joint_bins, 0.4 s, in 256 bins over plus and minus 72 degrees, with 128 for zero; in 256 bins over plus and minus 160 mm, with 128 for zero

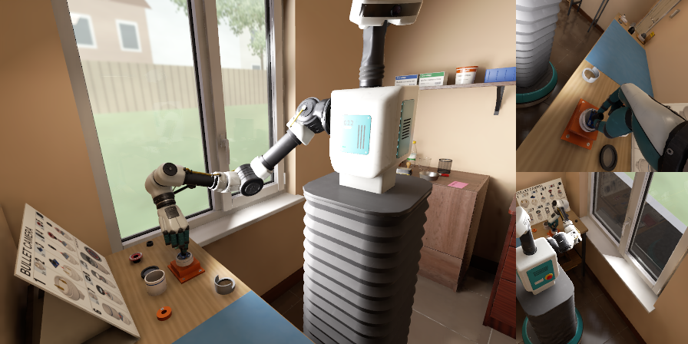R joints 30 32 80 69 -107 -78, 473 -350 83, 0 0 -100, 9 100 0, 3, tips 14 33 124, 16 59 126, 7 43 73, -10 40 65, -22 39 59. Torso joints 389. Base. Camera 742 326 520, -64 -72 -28, -74 68 -5

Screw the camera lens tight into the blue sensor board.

106 138 155 124 164 181 0 128 133 127 128 124 127 128 128 126 128 128 126 128 129 126 128 128 128 128
